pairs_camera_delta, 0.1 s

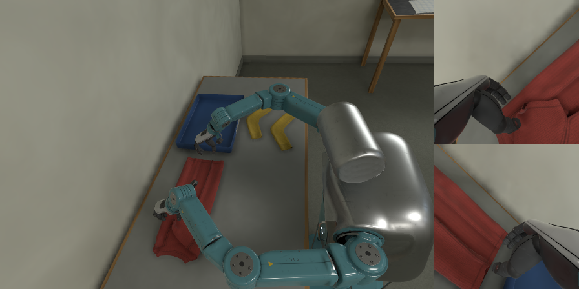R -47 34 1193, 19 69 69, -96 -3 29, 44, tips 15 17 124, 21 76 125, 4 77 125. L -177 282 977, 15 69 71, 96 6 -26, 44, tips 15 -17 124, 21 -76 125, 4 -76 125. Base. Camera 962, -12 -69 -72

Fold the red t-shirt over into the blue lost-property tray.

R: position x=-4 y=-9 z=-6 rotation rx=+0.6 ry=-2.6 rz=+2.3 grip=-1 thumb thumb_x=+0 thumb_y=+0 thumb_z=+0 index index_x=+0 index_y=+1 index_z=+0 middle middle_x=+0 middle_y=+0 middle_z=+0 | L: position x=+7 y=-12 z=-4 rotation rx=+0.3 ry=-1.0 rz=+0.9 grip=+1 thumb thumb_x=+0 thumb_y=+0 thumb_z=+0 index index_x=+0 index_y=+0 index_z=+0 middle middle_x=+0 middle_y=-1 middle_z=+0 | base forward=+0 left=+0 turn_left=+0.0
